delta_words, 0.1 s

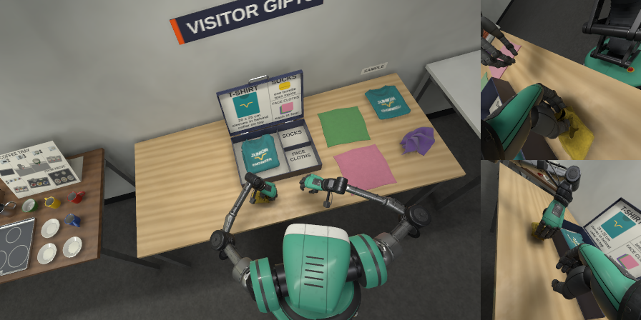R 128 1365 524, -18 98 10, -86 -20 47, 23, tips 15 28 124, 21 66 125, 4 66 126, -13 66 122, -28 68 109. L -84 1431 517, -24 97 5, -96 -24 16, 22, tips 15 -28 124, 21 -66 125, 4 -65 125, -13 -66 122, -27 -68 109. Base. Camera 2270, -14 87 47, 99 16 0

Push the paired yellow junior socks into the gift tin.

R right 0 tipaway 0t500500500i500501500m500501500r500500500l500500500 L right 3 down 1 tipnear 1 tipright 2 open 1t500501500i500500500m500500500r500500500l499501500 B500500500
